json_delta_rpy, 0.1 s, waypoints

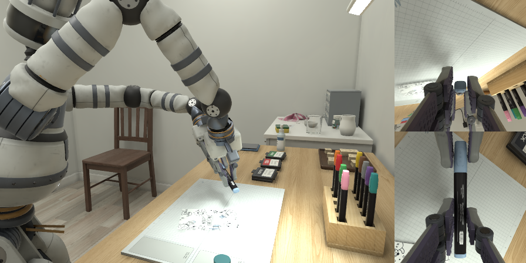R 486 -220 80, 32 32 -89, 94 -23 25, 16. L 505 -134 85, 3 -71 -70, 94 -21 25, 18. Camera 134 -837 339, 38 90 -19, 92 -39 -2

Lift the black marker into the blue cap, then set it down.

{"right": {"position": {"x": -0.4, "y": -0.1, "z": 0.1}, "rotation": {"roll": -0.2, "pitch": 0.7, "yaw": 0.4}, "grip": 0.00}, "left": {"position": {"x": 0.4, "y": 0.6, "z": 0.0}, "rotation": {"roll": 0.0, "pitch": -0.4, "yaw": 0.0}, "grip": 0.35}}
